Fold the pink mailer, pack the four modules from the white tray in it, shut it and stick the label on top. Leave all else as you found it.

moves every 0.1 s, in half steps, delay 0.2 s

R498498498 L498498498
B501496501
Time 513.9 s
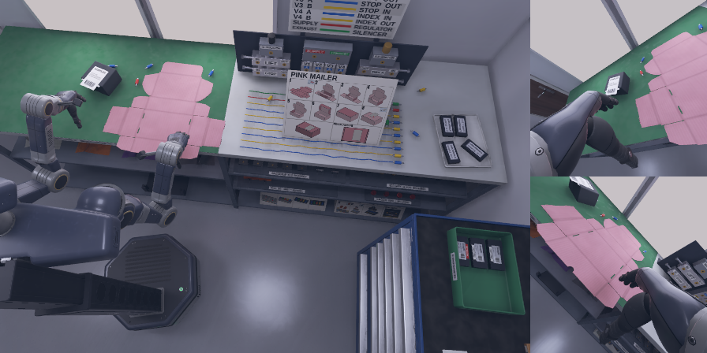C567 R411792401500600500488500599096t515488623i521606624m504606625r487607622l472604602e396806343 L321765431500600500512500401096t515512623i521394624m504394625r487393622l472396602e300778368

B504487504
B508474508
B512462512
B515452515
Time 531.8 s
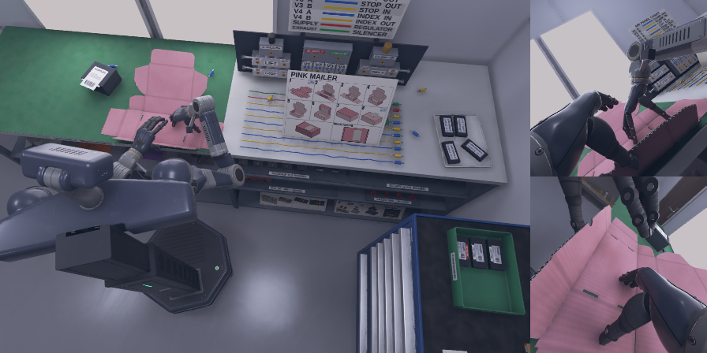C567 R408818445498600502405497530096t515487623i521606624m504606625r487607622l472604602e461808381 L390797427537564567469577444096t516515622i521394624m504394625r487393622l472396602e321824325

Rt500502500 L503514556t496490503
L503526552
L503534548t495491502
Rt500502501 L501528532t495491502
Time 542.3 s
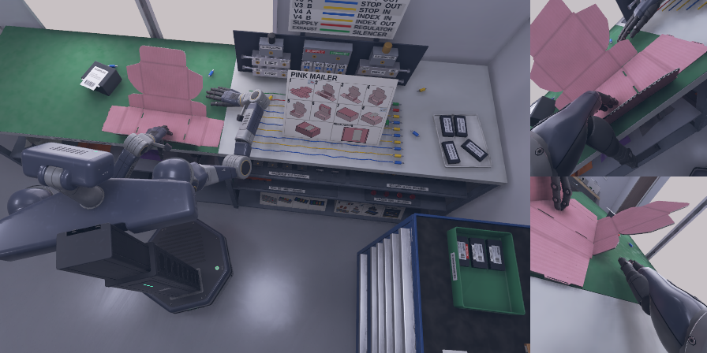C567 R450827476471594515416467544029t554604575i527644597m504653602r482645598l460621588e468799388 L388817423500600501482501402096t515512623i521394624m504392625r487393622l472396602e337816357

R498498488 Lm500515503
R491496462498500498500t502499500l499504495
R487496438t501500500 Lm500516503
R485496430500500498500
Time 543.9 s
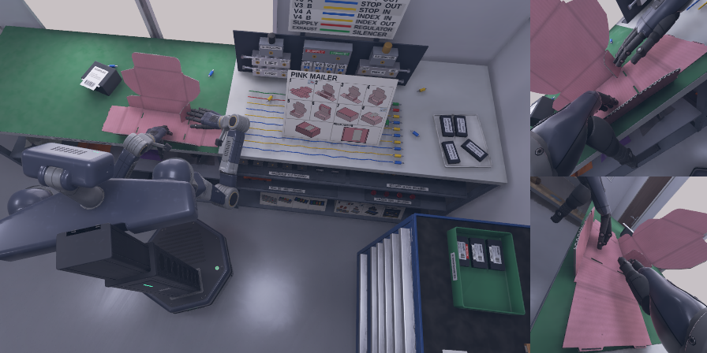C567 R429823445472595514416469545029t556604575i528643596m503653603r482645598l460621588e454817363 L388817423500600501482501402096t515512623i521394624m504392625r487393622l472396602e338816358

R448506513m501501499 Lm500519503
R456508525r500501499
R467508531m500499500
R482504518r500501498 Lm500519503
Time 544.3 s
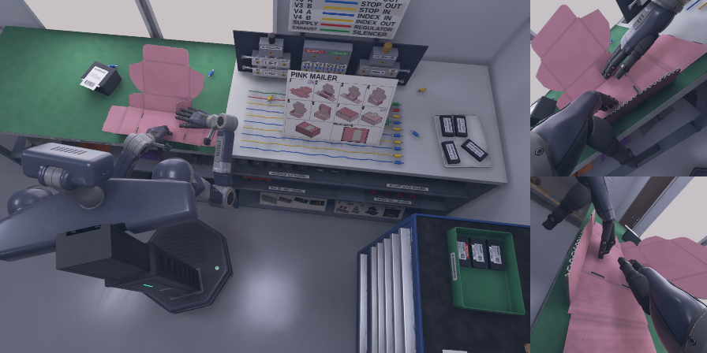C567 R418824446472595514416469544030t556604575i527643597m505654601r482645597l460621588e451819363 L388817423500600501481501402096t515512623i521394624m504393625r487393622l472396602e338816358

R498490498500500500500r500500499
R506458480
R509430468r500499501e522490504 Lm500519503
R511422462
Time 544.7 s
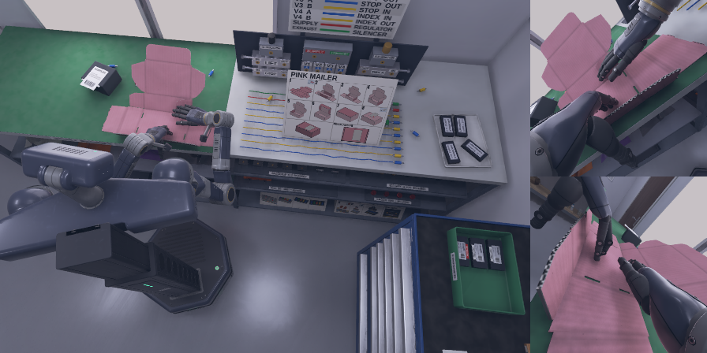C567 R415823449472595514416469544029t556604575i527643597m505653602r483646596l460621588e451818366 L388817423500600501481501402096t515512623i521394624m504393625r487393622l472396602e338816358

R517428458498506500500 L494516492484502504500
R531438453498520500500 L488476500484504504500
R543446447500532500500 L480436508486504502500m500520503
R547448443500536500500 L478408518492506500500m500499500
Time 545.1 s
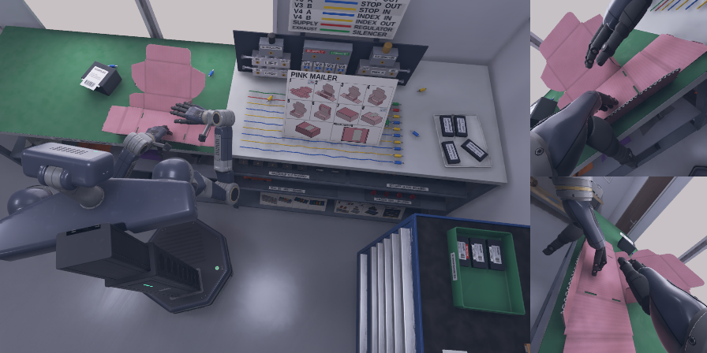C567 R418807441473595515418469548029t556604575i527643596m505653602r483645597l460621588e455816367 L387817423499600499480499402096t515512623i521394624m504398626r487393622l472396602e338816358

R547450443500536500500 L466412521498506500500m500486498
R547452443498536500500 L444438525506504498500m500483498
R539460453498530500500 L423460530514502496500m500488498
R519478474498516498500 L411472532518502496500
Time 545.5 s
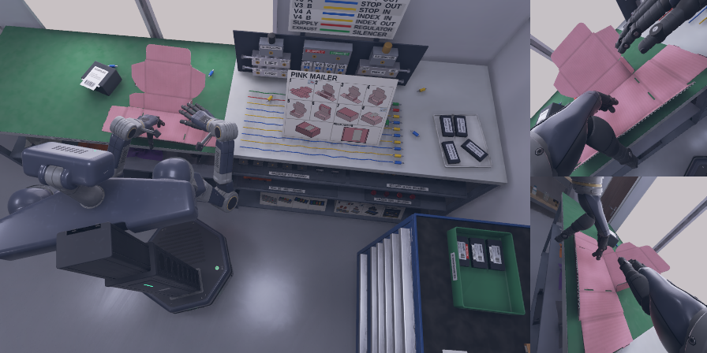C567 R429796429478595522434468568029t556604575i527643597m505653602r483645597l460621588e454818361 L381800428498600496477495403096t515512623i521394624m504402627r487393622l472396602e342809370

L407478534518502496500
R500500498500500500500 L405480534518500496500
R500500500 L405480534518500496500
L407480534520500496500
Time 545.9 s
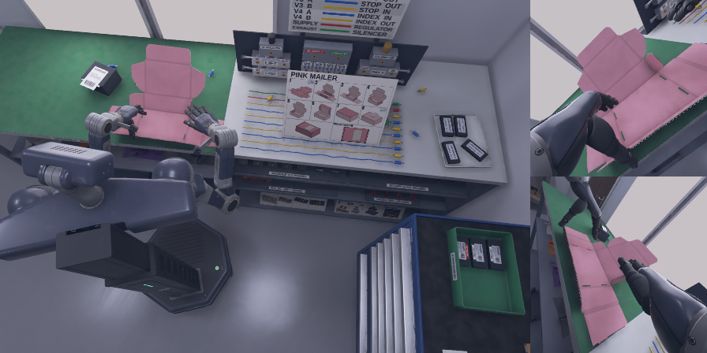C567 R433792425481595524441469575029t556604575i527643596m505653602r483645597l460621588e455818359 L362794436502600508475508403096t515512623i521394624m504394626r487393622l472396602e334809371

L421484528516500496500
L456490513508500498500
hold
L500500498
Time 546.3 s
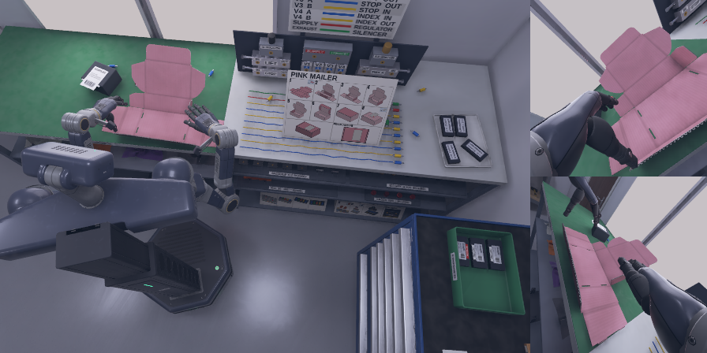C567 R433792425480595524441469575029t556604575i527643596m505653602r483645597l460621588e455818359 L344790443505598520476521405096t515512623i521394624m504394626r487393622l472396602e327811370

hold
hold
hold
R498498494 L500500494
hold
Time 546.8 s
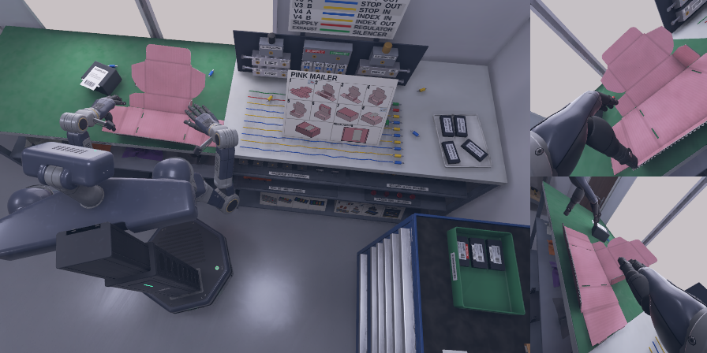C567 R433792425480595524441469575029t556604575i527643596m505653602r483645597l460621588e455818359 L344790443505598520475521405096t515512623i521394624m504394626r487393622l472396602e326811370

L500500496
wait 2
Rt501499500i500499501l500500499
Rt516486508i499493509m499496505r500499502
Rt523458526i497480519m499483515r501491509l501500500
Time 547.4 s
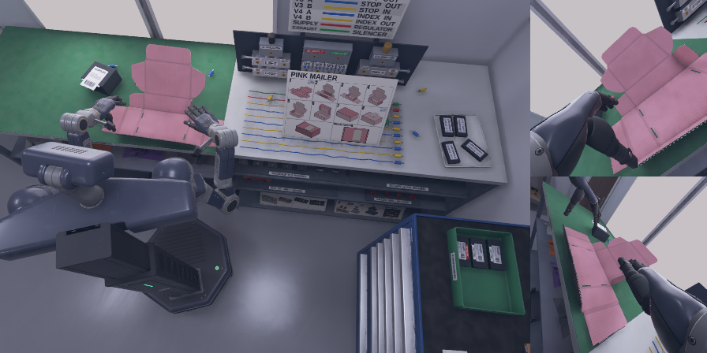C567 R433792424480595524441469575029t556604575i527643596m505653602r483645597l460621588e455818359 L344790443505598520475521405096t515512623i521394624m504394626r487393622l472396602e326811370

Rt507429543i495471523m499469520r503479517l504496504
Rt466410544i496471519m500464517r504471519l507493507
Rt444421527i497480511m500470510r504473515l510487511
Rm500483504r502481508l507491507
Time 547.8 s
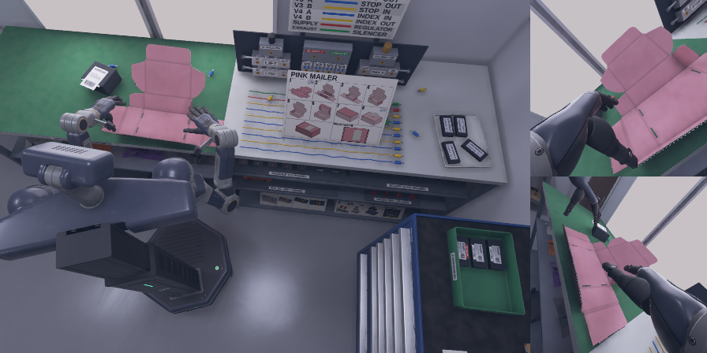C567 R433792424480595524441469575048t577569597i524626614m504637616r484636606l462618591e455818359 L344790443505598520475521405096t515512623i521394624m504394626r487393622l472396602e326811370

Rt475475498
Rt487491497m500497500l501498502
B499501497
B494505486
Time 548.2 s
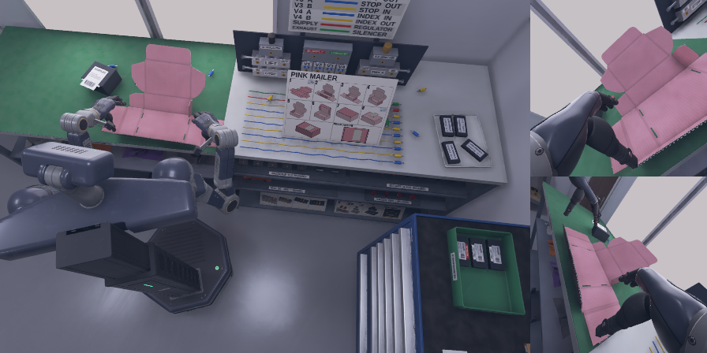C567 R433792424480595524441469575096t523492624i521605625m504608625r487608621l471605601e455818359 L344790443505598520475521405096t515512623i521394624m504394626r487393622l472396602e326811370

B487511470
B481517454
L498496490 B477522443
B474524436
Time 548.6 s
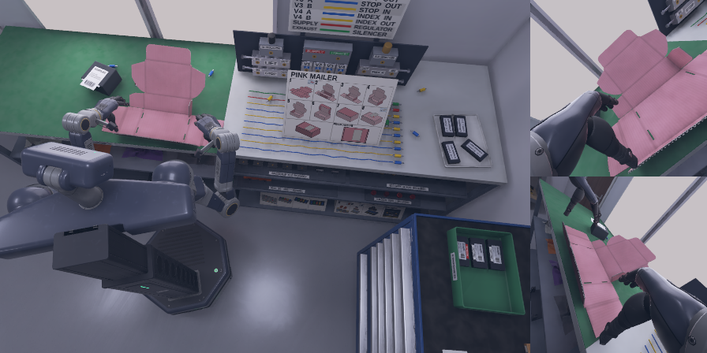C567 R436792420481595524444469577096t515488623i521604625m504606625r487607621l471605602e455818352 L348791442506598519471520406096t515512623i521394624m504394626r487393622l472396602e327811369

B474524436
B476522441
B480518452
B486512466
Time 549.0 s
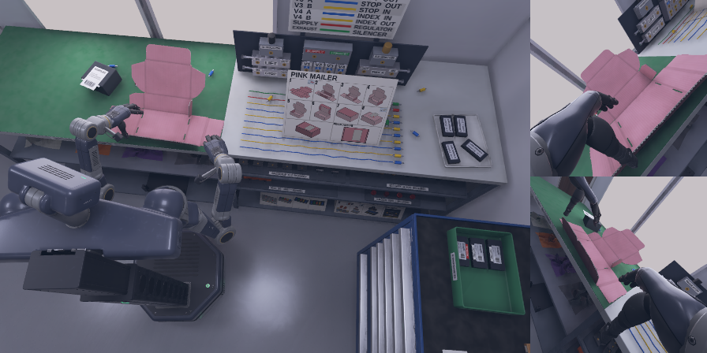C567 R445791394486595528459469586096t515488623i521604625m504606625r487607621l472605602e452818326 L363790432509598519455521413096t515512623i521394624m504394626r487393622l472396602e329811365

B494506484
hold
hold
hold
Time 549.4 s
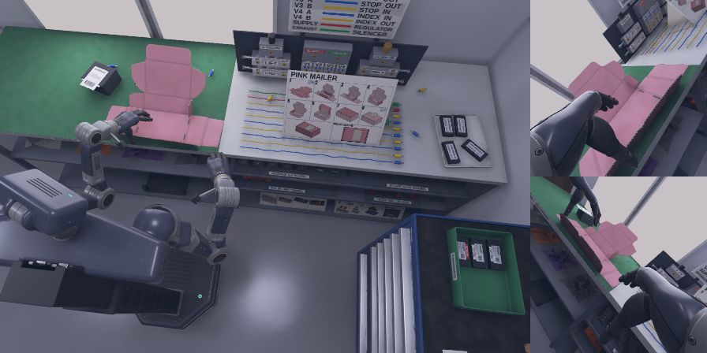C567 R448791379489595529469469590096t515488623i521604625m504606625r487607621l472605602e448818310 L370790425511598518446521419096t515512623i521394624m504394626r487393622l472396602e330811363

hold
hold
hold
hold
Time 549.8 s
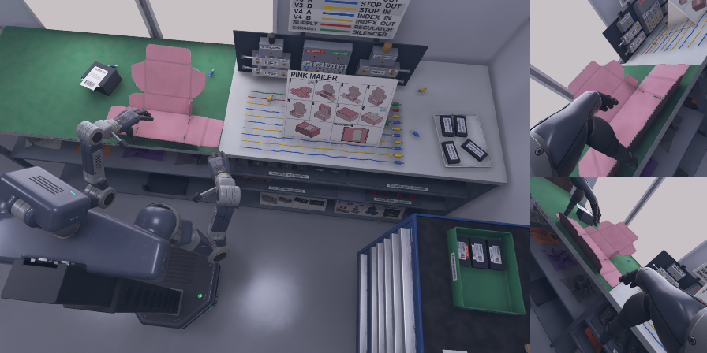C567 R449792380489595529469469590096t515488623i521604625m504606625r487607621l472605602e448818311 L371790426511598517446521418096t515512623i521394624m504394626r487393622l472396602e330811363

R493498544504508500500 L471498533506492498500
R488494586508516500500 L441496565512484496500
R484494604510520500500 L428496581516482494500
R484494606510520500500 L428496579516482494500
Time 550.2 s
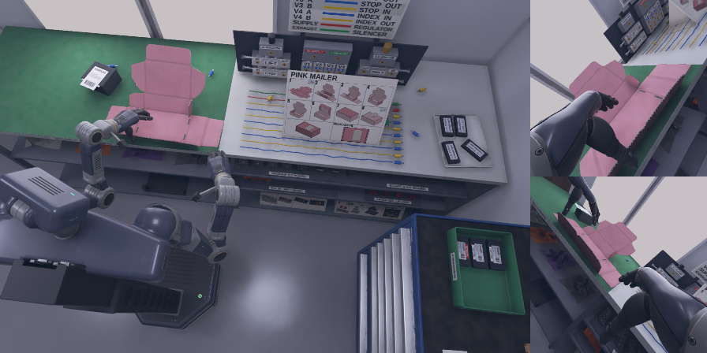C567 R449792383490595530471468590096t515488623i521604625m504606625r487607621l472605602e448818312 L369790429511597519448522418096t515512623i521394624m504394626r487393622l472396602e329811363

R486494604512520500500 L430496577516480494500
R486492604512520500500 L432496577516480494500
R486492604512520500500e517484546 L432496577516480494500
R484494604512520500500 L432496577516480494500
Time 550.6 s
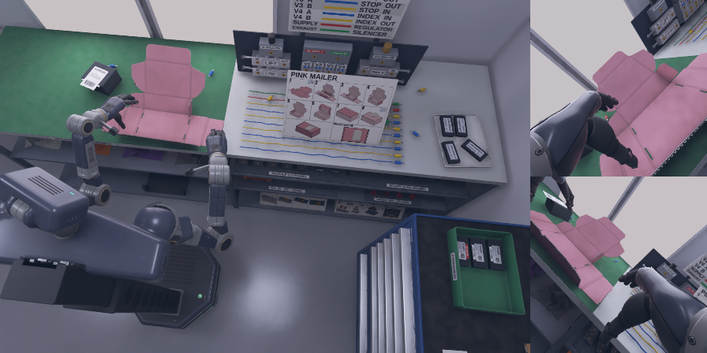C567 R446791407494593537484462591096t515488623i521604625m504606625r487607621l472605602e451816321 L354789447512594531461533414096t515512623i521394624m504394626r487393622l472396602e325811365

R484494604512520500500 L432496577516480494500
R484494604512520500500 L432496577518482494500
R486492606512520500500 L440504577516482496500
R486494604512520500500 L453514573514484496500
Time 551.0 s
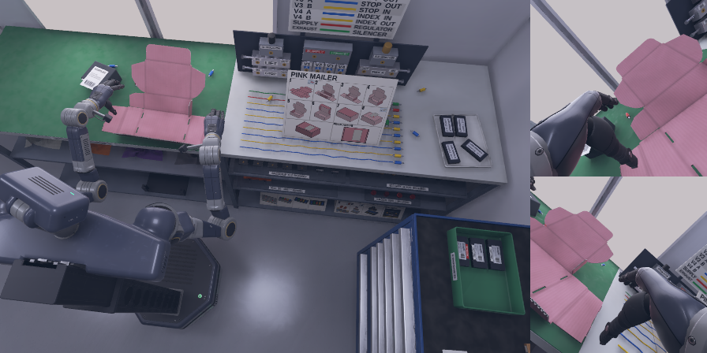C567 R443790430500590544498456590096t515488623i521604625m504606625r487607621l472605602e454812332 L339789465511590543475544414096t515512623i521394624m504394626r487393622l472396602e322810368

R488502600512520500500e489476560 L475534566
R492512594510518500500e487478552 L495554560
R498530580508510500500e487486536 L505562558
R505550568 L509560554
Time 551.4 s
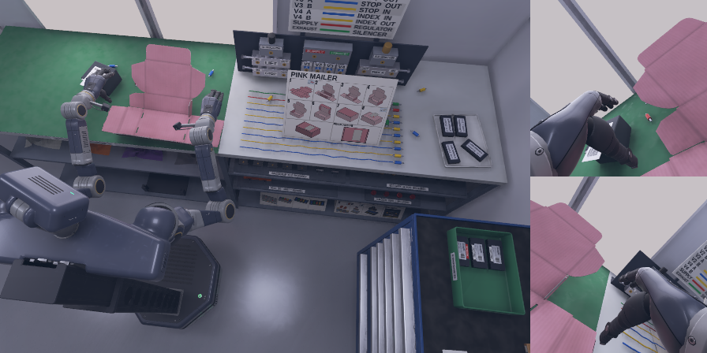C567 R441789453507586550510450586096t515488623i521604625m504606625r487607621l472605602e453807346 L329793482509585551486552416096t515512623i521394624m504394626r487393622l472396602e320808371

R509562562 L509538532
R509562554
R507538532
hold
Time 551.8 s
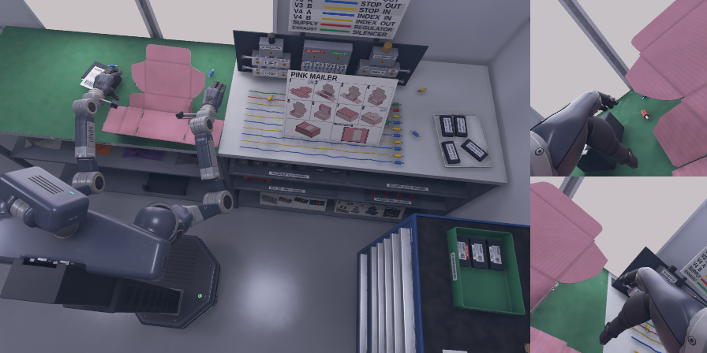C567 R442799469509585552514447584096t515488623i521604625m504606625r487607621l472605602e450804352 L330804493509585552486552416096t515512623i521394624m504394626r487393622l472396602e319806373

R502498498
L500500498
hold
hold
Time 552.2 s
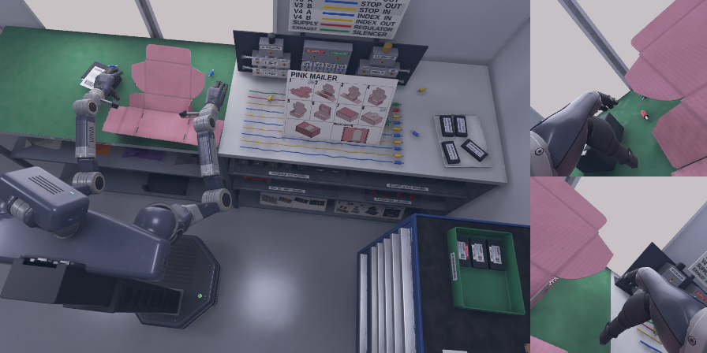C567 R443804474509585552514447584096t515488623i521604625m504606625r487607621l472605602e449804353 L330804493509585552486553416096t515512623i521394624m504394626r487393622l472396602e320806373

hold
R502498498 L500496498
hold
hold
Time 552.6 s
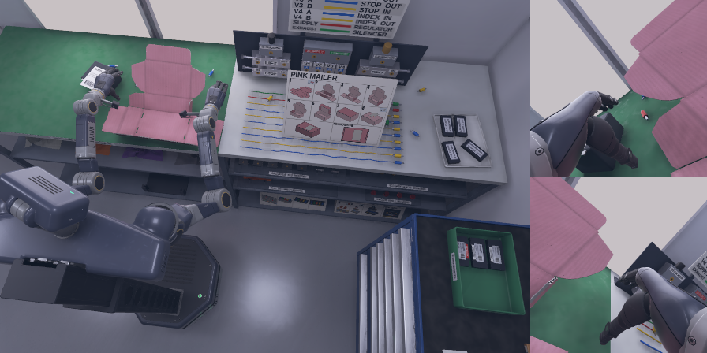C567 R443804474509585552514447584096t515488623i521604625m504606625r487607621l472605602e449804353 L330805493509585552486553416096t515512623i521394624m504394626r487393622l472396602e320806373

hold
R498518500 L500518500
R500538500 L500538500
R500540498 L500540498
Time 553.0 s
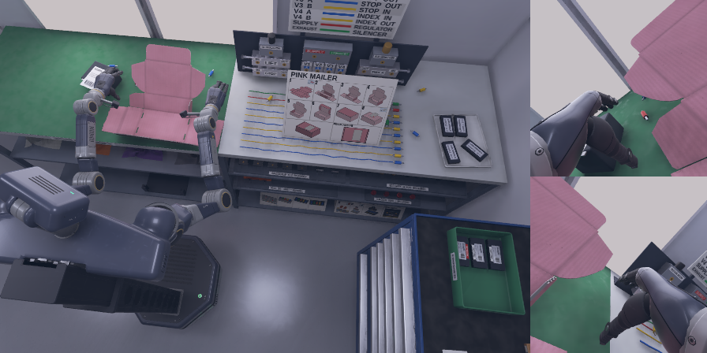C567 R443804474509585553514447583096t515488623i521604625m504606625r487607621l472605602e449804353 L330804493509585552486553416096t515512623i521394624m504394626r487393622l472396602e320806373

R498530494 L498528494
R496514486 L496514482500498500500
R496510476498500500500 L493514470500498500500
R493508470498498500500t501495499 L493512462500498500500
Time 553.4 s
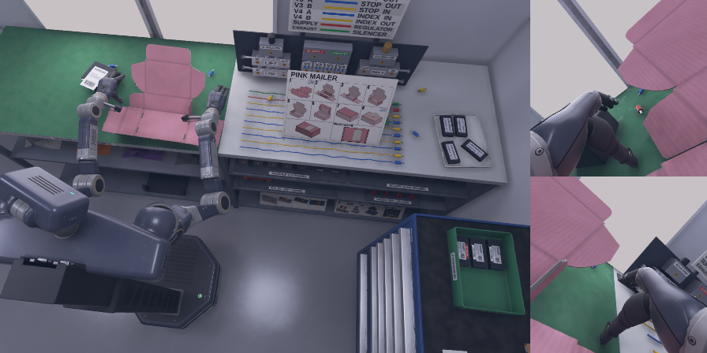C567 R443811473509584553514446583096t515490623i521604625m504606625r487607621l472605602e447806351 L330811492509585552486553416096t515510624i521394624m504394626r487393622l472396602e319807371

R493508464 L491510454t500507498
R491508460500498500500t501492497 L491510448498498500500t500510497
R491508458t500490496 L491510446t500511497
R491508460498496500500t500488496e499514468 L491508448500498500500t500512496
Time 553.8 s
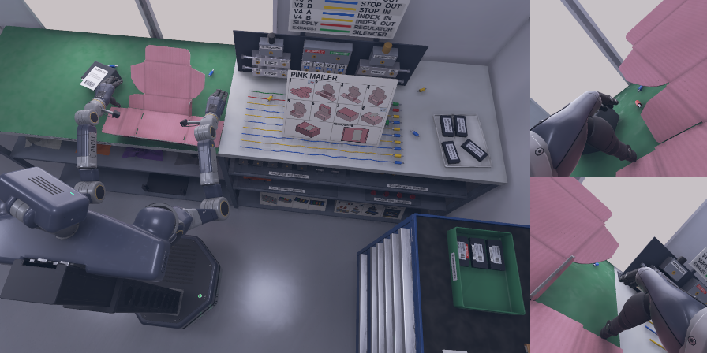C567 R442811467508585553513447584096t515495625i521604625m504606625r487607621l472605602e447809347 L329811484508585553487553416096t515505625i521394624m504394626r487393622l472396602e319812365

R491506462t500490496e501512470 L491508452500496500500t500513496
R493506466500498500500t500491496 L493510458t500511496
R493504472500498500500t500491496 L495506466t500510496
R494484484 L498488480t500511496
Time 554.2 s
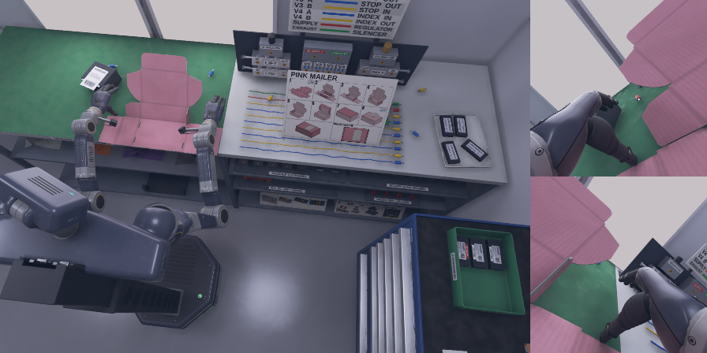C567 R440811459507585553511447584096t515489623i521604625m504606625r487607621l472605602e446813340 L327811474507584553490554416096t515510624i521394624m504394626r487393622l472396602e319816357

R494464494498498498500t500497498 L500470494t500501500i500504501m500504500r500504500l500503502
R492458486494488498500t500503501 L500468500502512498500t500489504i500502501m500501500r500505500
R487468472490478498500t500506503 L498482494504526496500t500477506i500505502m500503501r500505500l500504502
R485476462486472496500 L496496490506532496500t500494502i500506500m500504500r500505500l500504502
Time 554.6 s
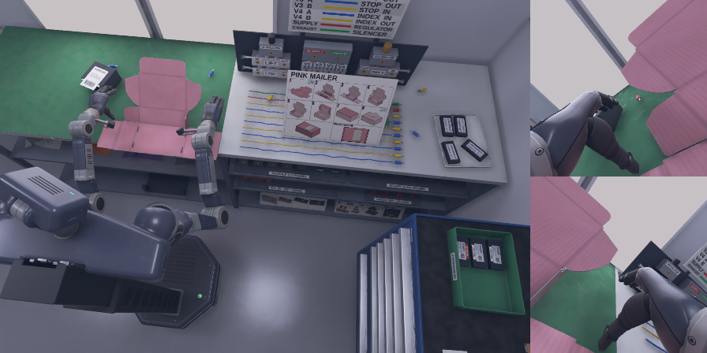C567 R439807456506585552509448585096t515482620i521604625m504606625r487607621l472605602e447813339 L326807471508585552489553416096t515517621i521397625m504395625r488395622l472397603e319817355

R481482458484470496500 L496502490506534496500t500496500i500510500m500509500r500505500l500506503
R481484458484470498500 L498506490504534496500i500508499m500510499r500505500l500506503
R481486458484470498500 L498504490504534494500t500494499m500511499r500508500l501507503
R481486458484470496500e534476503 L498504490506534494500t500490500i500505500m500505500r500505500l501503501
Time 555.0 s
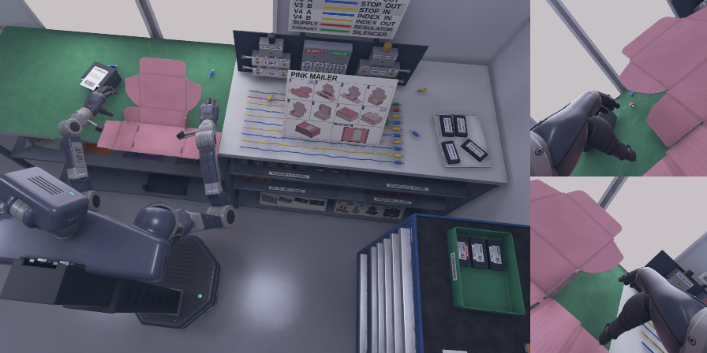C567 R435802448499590543490457590096t515487623i521604625m504606625r487607621l472605602e453810339 L326807470522583552471556423085t515504625i521406626m504402626r488402622l472403606e314817357

R481486456486470496500e532474505 L498506490506534496500t500489500i500506500m500508500r500508500l500507502
R481486456484470496500 L498506490504532496500t500490500i500506500l500504501
R479486458484470498500 L498504492504532494500i500509500m500509500r500508500l500508501
R481486460484472498500 L498506492504534494500t500492500i500506500m500505500r500511500l500506500
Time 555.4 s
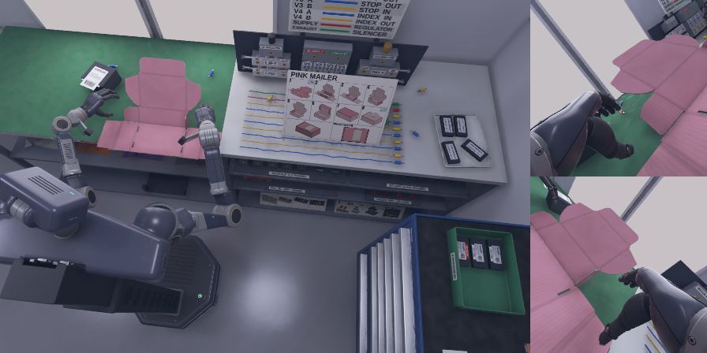C567 R431800439493595531469468589096t515487623i521604625m504606625r487607621l472605602e460805339 L327808468538580547454560434066t515494625i521412625m504412625r488410622l472410609e310815360

R477486462484472496500 L498506492506534496500i500509500m500508500r500512500l500509500
R464490477488470494500 L498504492506532496500t500490500i500505500m500510500r500511500l500504500
R446492491492468494500 L498504492504532496500t500490500i500508500r500507500l500508500
R436494497494468494500 L498506492504534496500t500490500i500510500m500507500r500505500l500505500
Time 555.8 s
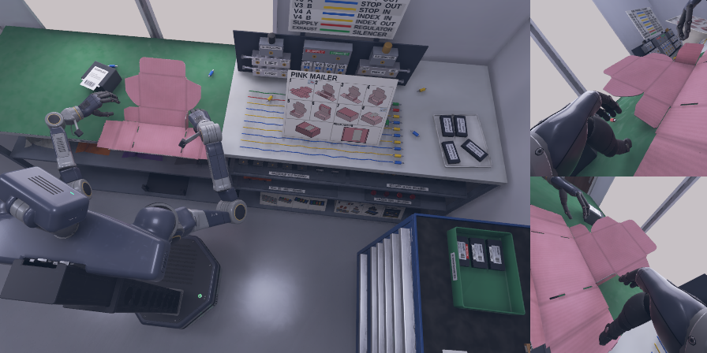C567 R426797430490598518449479583096t515487623i521604625m504606625r487607621l472605602e464800342 L327809466551577539442564450049t515485625i521421625m504420625r488422622l472419609e306811366

R436496499494468492500 L498506492504534496500t501493498i500506499m500502499r500504500l500507500
R436496499494468492500 L498504492504532496500t500499500i500502500m500503500r500503500l500502500
R436494497494468492500 L500504492504532496500t500493500i500507500m500509500r500509500l500508500
R438494497496468494500e487466546 L500506492504534496500t499492501i500510501m500511501r500512500l500512500
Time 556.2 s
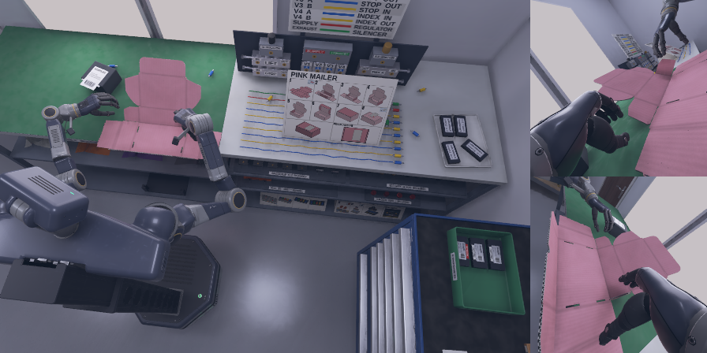C567 R412796430492599511429487569096t515487623i521604625m504606625r487607621l472605602e464795351 L327810464562574527434568468030t515474624i521430625m504428625r488429622l472426609e301805373

R438494497496468494500 L500504492504532496500t500490500i500511500m500511500r500507500
R438494499494468494500 L502500494502518496500t501491498i500504499m500502499r500504500l500506500
R438496497494468492500 Lt502479492i499510496m500506497r500502500l500502500
R442502497496468492500 L500500496500500500500t500497499i500502500m500502500
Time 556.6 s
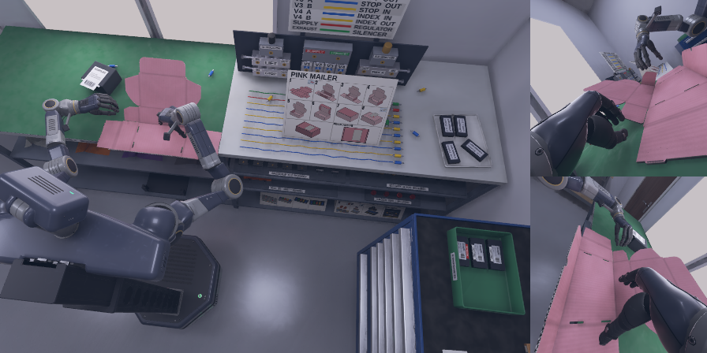C567 R399795430495600505414493550096t515487623i521604625m504606625r487607621l472605602e461788361 L327811463569571514431571486011t515466625i521440625m504440625r488439622l472438609e297793383

R448510497496472494500 Lt501489496i500508498m500505499
R466536497496482496500 Lt502482491i500512495m500506498
R486560498 Lt499508503i500498501m500499501
R498574498 Lt500501501i500501500m500500501
